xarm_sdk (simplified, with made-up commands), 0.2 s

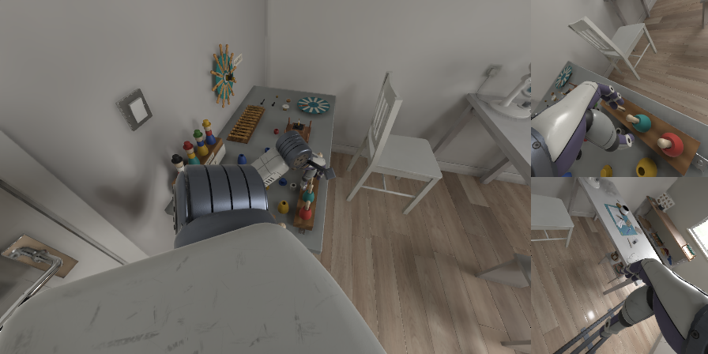R 622 67 1240, 0 0 -100, 100 0 0, 96, tips 15 -12 123, 21 106 124, 4 106 125, -13 107 122, -28 104 102. L 371 444 914, 0 0 -100, -91 -42 0, 56, tips 15 -11 124, 24 -82 125, 6 -82 125, -10 -41 61, -21 -39 56. Base. Head 71 48. Camera 77 74 1435, 22 63 -75, 94 -33 0
right.set_servo_cartesian([622.2, 66.6, 1239.7, -180.0, 0.0, 90.0])
right.set_gripper_position(850)
right.move_thumb(14.9, -12.0, 123.1)
right.move_index(21.1, 105.6, 124.2)
right.move_middle(3.9, 106.3, 125.3)
right.move_ring(-12.6, 106.7, 121.6)
right.move_little(-28.1, 104.4, 102.2)
left.set_servo_cartesian([371.1, 443.5, 913.6, -180.0, 0.2, -65.2])
left.set_gripper_position(493)
left.move_thumb(15.0, -11.2, 124.5)
left.move_index(24.1, -82.0, 125.4)
left.move_middle(6.4, -81.8, 125.0)
left.move_ring(-9.6, -40.6, 61.4)
left.move_little(-21.4, -39.0, 55.9)
base.move(0.0, 0.0, 0.0)
head.move(70.6, 48.3)

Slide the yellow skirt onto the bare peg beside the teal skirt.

right.set_servo_cartesian([621.4, 66.5, 1240.2, -180.0, 0.0, 90.0])
left.set_servo_cartesian([326.8, 444.3, 918.6, -180.2, 0.2, -65.1])
left.set_gripper_position(498)
left.move_thumb(14.8, -11.3, 124.5)
left.move_index(24.1, -82.1, 125.4)
left.move_middle(6.3, -81.6, 125.1)
left.move_ring(-9.6, -40.5, 63.1)
left.move_little(-21.3, -39.0, 57.5)
base.move(0.2, -0.1, 0.0)
